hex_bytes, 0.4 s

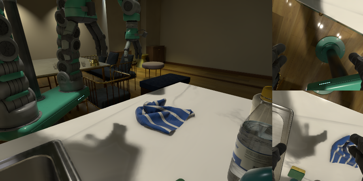R -148 48 448, 0 100 0, 48 0 88, 111, tips 0 -65 146, 12 64 147, -12 64 147. L -20 110 800, 0 100 0, -47 0 -88, 111, tips 0 65 146, 12 -63 147, -12 -63 147. Camera 1211, -1 35 94, 100 2 0

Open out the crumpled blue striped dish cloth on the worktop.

5839589FA80D817D284FE8008637FF80073B7FD80073B7FDA288D79437F880DD525008007AD8048008AD8028008AD802
